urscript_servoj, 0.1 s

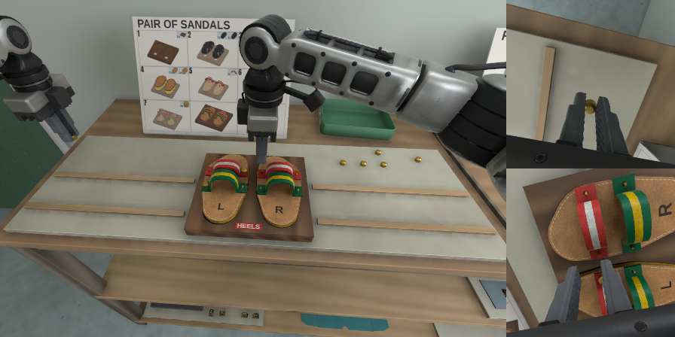R joints 84 9 -81 76 83 -97 -24, 480 6 103, 0 1 -100, -100 0 0, 24. L joints 83 52 -78 54 82 -92 -89, 537 459 88, 0 0 -100, 100 -1 0, 13. Torso joints 352. Base. Head 3 46. Camera 120 4 426, 69 4 -72, 5 -100 0
servoj([1.4732, 0.1561, -1.4077, 1.3258, 1.4424, -1.6850, -0.4157]) # right
rq_move(199) # right
servoj([1.4488, 0.9073, -1.3604, 0.9420, 1.4381, -1.6142, -1.5578]) # left
rq_move(225) # left
set_torso([0.352])
set_base([0.000, 0.000, 0.0000])
set_head([0.0526, 0.8021])

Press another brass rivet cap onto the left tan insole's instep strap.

servoj([1.4735, 0.2466, -1.3913, 1.3529, 1.4476, -1.6981, -0.4803]) # right
servoj([1.4310, 0.9344, -1.3379, 1.1605, 1.4464, -1.6471, -1.3690]) # left
rq_move(255) # left
set_base([0.000, 0.000, 0.0001])
set_head([0.0508, 0.8011])
